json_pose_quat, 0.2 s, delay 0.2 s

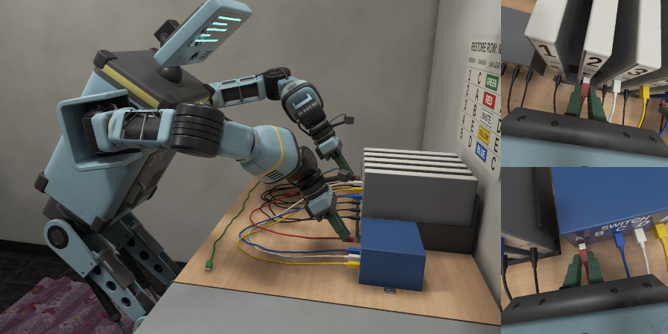R 662 -173 45, 58 2 -82, 2 -100 -1, 13. L 655 88 126, 58 1 -81, 1 -100 0, 13. Base. Camera 684 -1249 509, -23 94 -27, 97 24 1
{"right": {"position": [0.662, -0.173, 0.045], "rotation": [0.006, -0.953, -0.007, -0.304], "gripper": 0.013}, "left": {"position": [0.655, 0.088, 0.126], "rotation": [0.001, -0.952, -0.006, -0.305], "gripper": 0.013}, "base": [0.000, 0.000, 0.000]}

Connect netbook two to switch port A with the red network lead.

{"right": {"position": [0.670, -0.173, 0.046], "rotation": [0.006, -0.952, -0.008, -0.304], "gripper": 0.000}, "left": {"position": [0.664, 0.088, 0.126], "rotation": [0.001, -0.952, -0.005, -0.307], "gripper": 0.000}}
